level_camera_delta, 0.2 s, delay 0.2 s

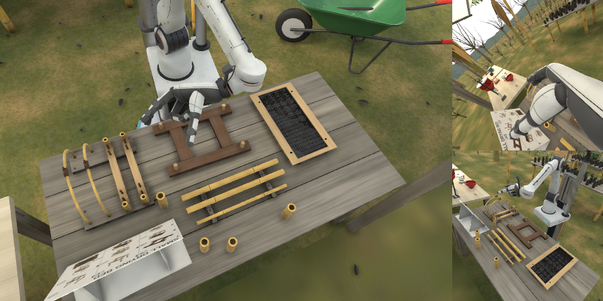R -129 720 471, -46 37 -81, -83 13 54, 136, tips 21 -16 175, 34 148 177, 9 149 178, -14 57 94, -30 56 85. Base. Camera 1189, 5 87 49, 100 -6 0

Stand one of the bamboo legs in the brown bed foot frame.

R500500500500500500500t500500500i500500500m500500500r500500500l500500500 B498596500
